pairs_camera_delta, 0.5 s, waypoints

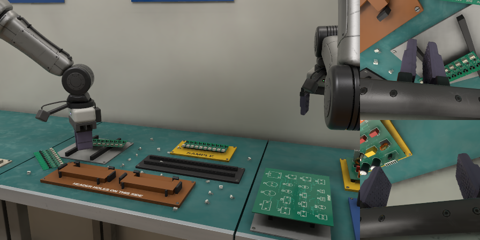R 364 -22 899, 7 92 38, -83 -16 53, 94. L -257 63 968, 1 96 27, -44 -24 86, 13. Base. Camera 1186, 0 -96 -28

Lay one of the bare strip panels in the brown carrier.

R: position x=+0 y=+0 z=+0 rotation rx=+0.1 ry=-0.1 rz=+0.0 | L: position x=-47 y=-1 z=+7 rotation rx=+0.6 ry=-51.4 rz=-16.5
